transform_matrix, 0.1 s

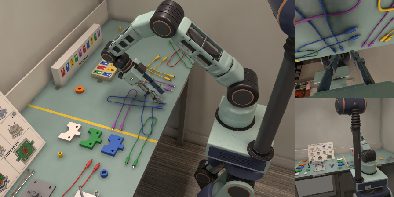R 365 -75 980, -70 -13 -71, 18 -98 1, 48. Base. Camera 25 926 1928, 27 -68 -68, -93 -36 0
matrix: 0.695 0.176 -0.697 0.365 0.119 -0.984 -0.129 -0.075 -0.709 0.007 -0.706 0.980; gripper: 0.048
base: 0.000 0.000 0.000

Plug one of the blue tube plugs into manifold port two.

matrix: 0.689 0.222 -0.690 0.365 0.153 -0.975 -0.161 -0.069 -0.709 0.006 -0.705 0.970; gripper: 0.023
